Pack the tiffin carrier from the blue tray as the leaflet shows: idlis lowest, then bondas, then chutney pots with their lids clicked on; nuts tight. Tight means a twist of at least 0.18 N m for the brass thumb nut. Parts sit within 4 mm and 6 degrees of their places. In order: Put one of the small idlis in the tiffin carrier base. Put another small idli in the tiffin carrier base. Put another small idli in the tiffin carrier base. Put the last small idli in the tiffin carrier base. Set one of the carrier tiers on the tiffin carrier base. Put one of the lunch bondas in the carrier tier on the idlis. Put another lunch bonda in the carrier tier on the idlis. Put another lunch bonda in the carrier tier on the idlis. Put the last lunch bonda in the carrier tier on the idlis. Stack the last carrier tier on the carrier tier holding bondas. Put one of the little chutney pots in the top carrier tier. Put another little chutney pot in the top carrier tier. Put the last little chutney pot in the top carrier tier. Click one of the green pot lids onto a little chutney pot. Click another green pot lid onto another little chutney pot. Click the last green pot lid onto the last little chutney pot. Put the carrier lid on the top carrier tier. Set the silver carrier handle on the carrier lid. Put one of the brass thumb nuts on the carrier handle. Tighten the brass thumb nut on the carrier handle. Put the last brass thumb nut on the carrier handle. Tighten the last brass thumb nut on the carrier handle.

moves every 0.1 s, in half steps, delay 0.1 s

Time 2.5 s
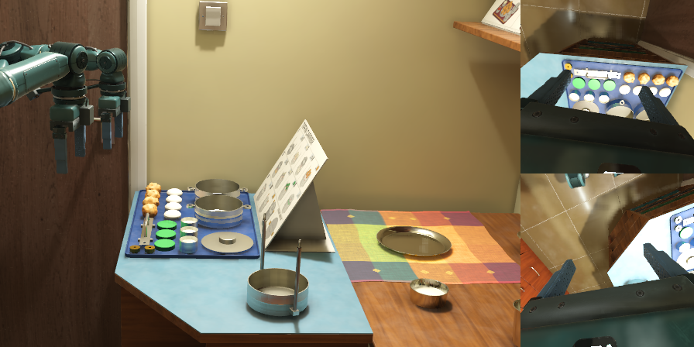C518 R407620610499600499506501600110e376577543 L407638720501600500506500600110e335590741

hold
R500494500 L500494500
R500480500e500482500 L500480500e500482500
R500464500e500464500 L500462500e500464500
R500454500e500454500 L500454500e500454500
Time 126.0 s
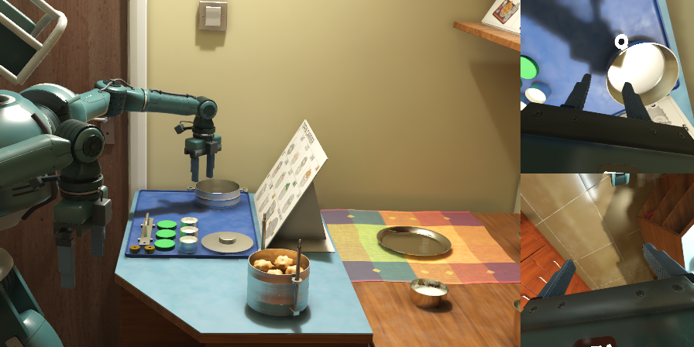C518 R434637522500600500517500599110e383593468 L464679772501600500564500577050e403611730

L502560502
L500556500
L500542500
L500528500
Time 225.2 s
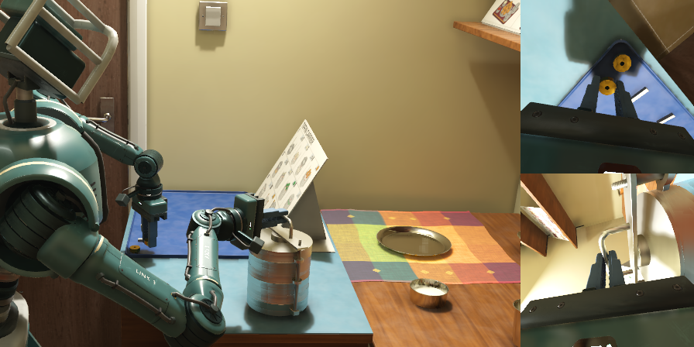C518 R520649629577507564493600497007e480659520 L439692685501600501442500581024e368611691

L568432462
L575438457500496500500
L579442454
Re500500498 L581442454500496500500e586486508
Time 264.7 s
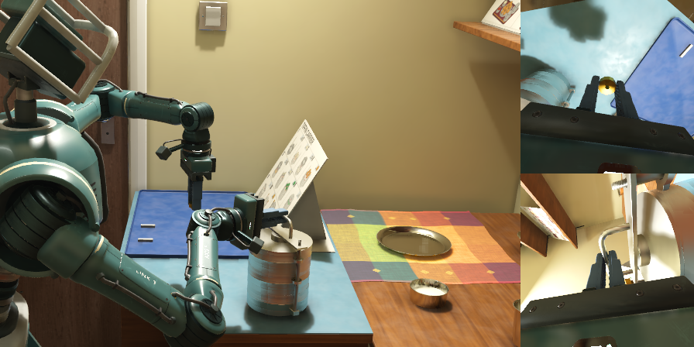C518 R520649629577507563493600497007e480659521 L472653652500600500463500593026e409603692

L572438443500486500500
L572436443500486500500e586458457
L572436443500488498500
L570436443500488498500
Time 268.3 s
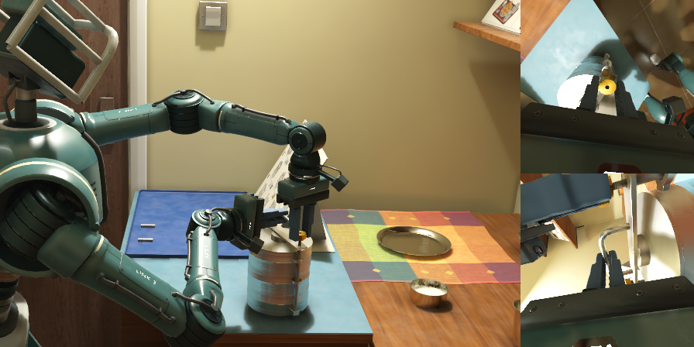C518 R520649629577507563493600497007e480659521 L528654608500600499427500432026e463598645

L500514500
L500510500
hold
hold
L500504500500550500500
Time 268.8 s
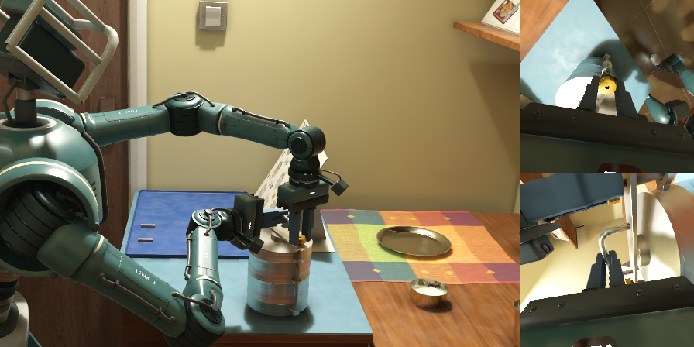C518 R520649629577507563493600497007e480659521 L528656609500600500427500432026e463598645

L500504500500598500500
L500504500500620500500e502504500
L500504500500622500500
L500504500500622500500
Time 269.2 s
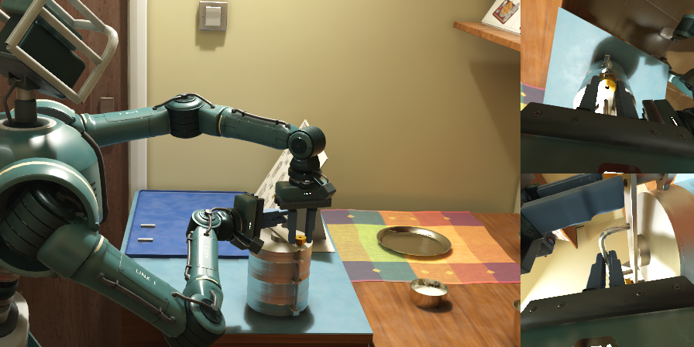C518 R520649629577507563493600497007e480659521 L528656609500600500400500493026e463599645

L500504500500624500500e502504500
L500504500500624500500
L502504498500622500500
L502504498500622500500
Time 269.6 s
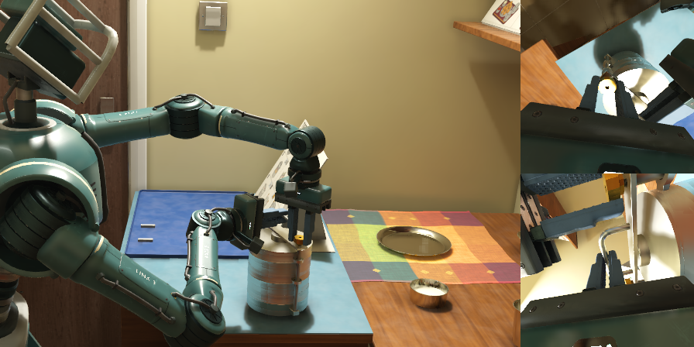C518 R520649629577507563493600497007e480659521 L528656609501600500431501573026e463601646

L500504498500624500500e502504500
L500504498500624500500
L500504498500624500500
L500502498500624502500e500502498
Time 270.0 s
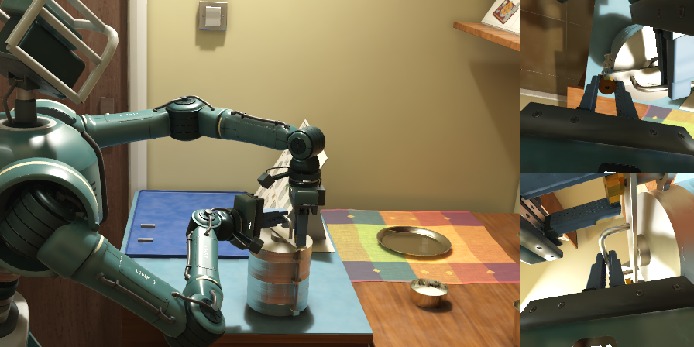C518 R520649629577507563493600497007e480659520 L528656609501600500514500599026e463602646

L500502498500622502500
L500502498500622500500
L500502498500622500500
L500502498500624500500e500500500
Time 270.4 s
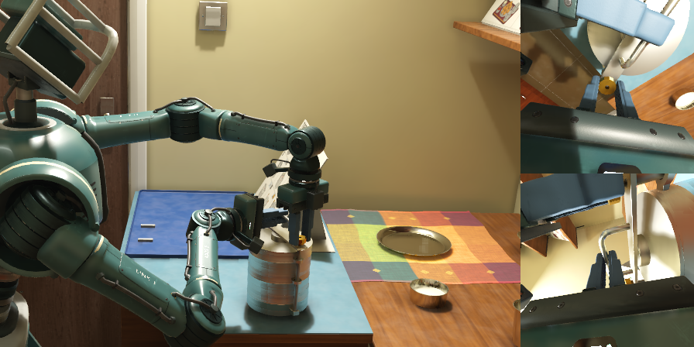C518 R520649629577507563493600497007e480659520 L528656609500600500586500552026e463603646

L500502498500624500500
L500502498500622500500
L500502498500620500500
L500502498500622502500e500502498
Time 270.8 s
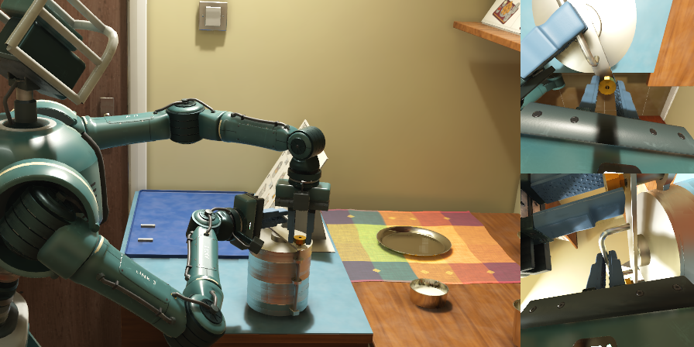C518 R520649629577507563493600497007e480659521 L528656609501600500594499465026e463604646

L500502498500622502500
L500502498500622500500
L500500498500622500500e498502502
L500500500500622500500
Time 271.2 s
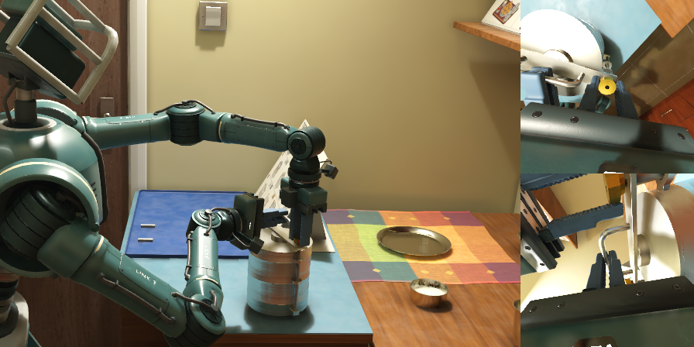C518 R520649629577507563493600497007e480659521 L528656609501600500531500405026e463604646

L500500500500612500500
L500500500500572500500
hold
hold
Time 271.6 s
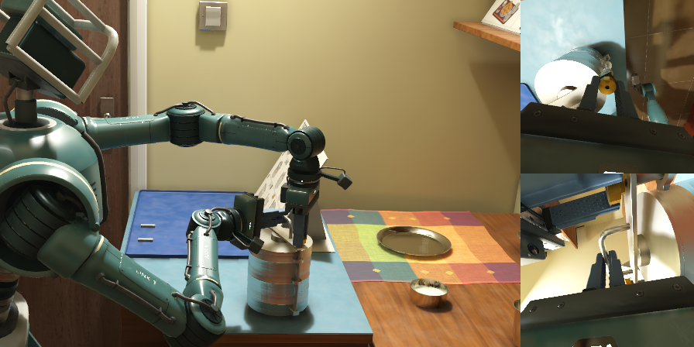C518 R520649629577507563493600497007e480659521 L528656609501600500467500405026e463605646

hold
L500500500500450500510e502494498
L500500498500402500507
L500500498500380500500e500492498
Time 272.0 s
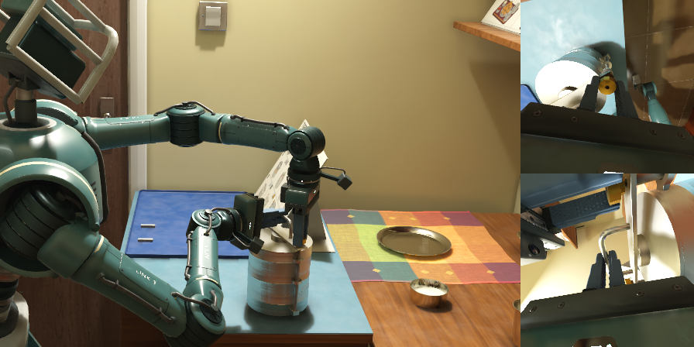C518 R520649629577507563493600497007e480659521 L528656609501600500490500400031e463604646

L500500500500378500500
L500500502500378500500
L500500500500380500500
L500500500500378500500e502496498
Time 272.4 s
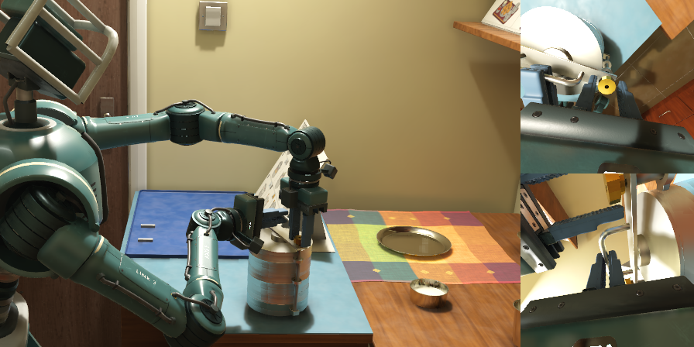C518 R520649629577507563493600497007e480659521 L528656608500600500571499430033e463604646

L500500500500378500500
L500498500500380500500e498492500
L500500500500378500500
L500500500500378500500
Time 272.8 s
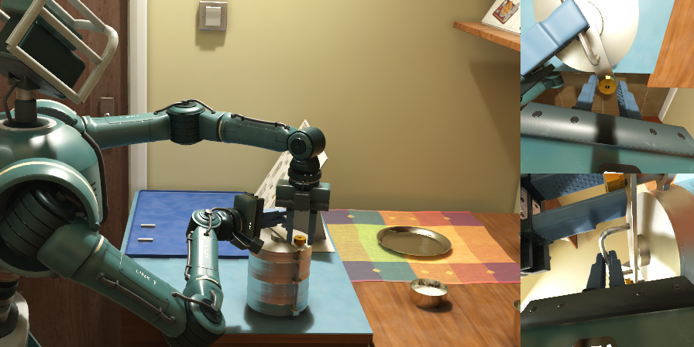C518 R520649629577507563493600497007e480659521 L528656608500600500599500511033e463603646

L500500500500378500500e498494500
L500500500500380500500
L500500500500380500500
L500500500500378500500e500492498
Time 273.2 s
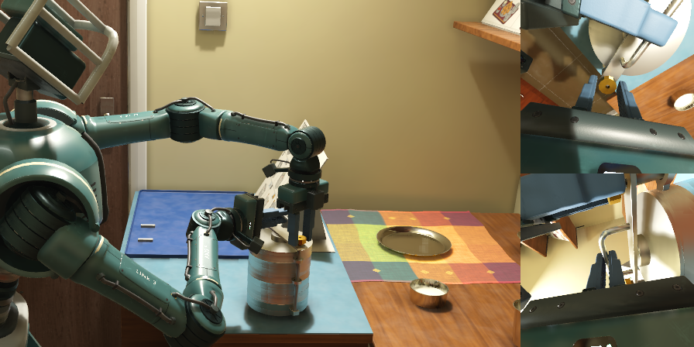C518 R520649629577507563493600497007e480659521 L528656608500600500554500584033e463602646

L500500502500378500500
L500498500500380500500
L500500500500378500500
L500500500500378498500e502494500
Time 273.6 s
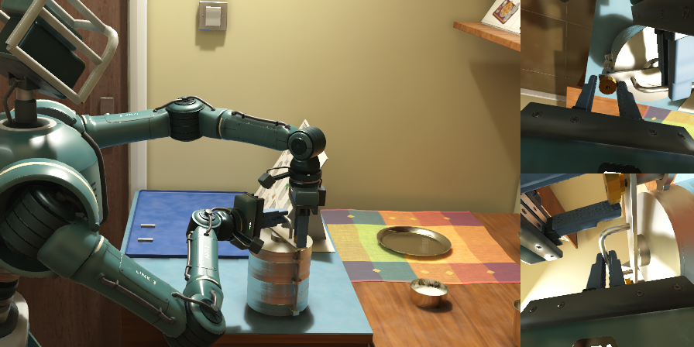C518 R520649629577507563493600497007e480659521 L528656608500600500468500595033e463602645

L500500500500378498500
L500498502500378500500e500490498
L500500500500380500500
L500500500500380500500
